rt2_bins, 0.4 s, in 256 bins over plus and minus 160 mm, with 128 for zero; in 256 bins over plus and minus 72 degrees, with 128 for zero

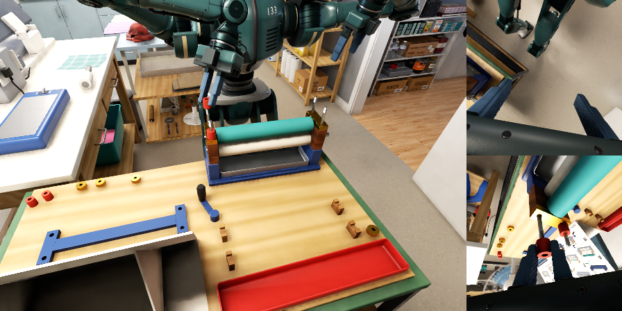R 370 -191 242, 36 -41 -84, 74 67 0, 20. L 248 263 277, -23 -12 -97, -45 89 0, 94. Base. Camera 934 -265 548, -73 18 -66, 25 97 -1

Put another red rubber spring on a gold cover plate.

0 128 128 123 128 128 128 230 128 128 128 128 128 128 36 128 128 128
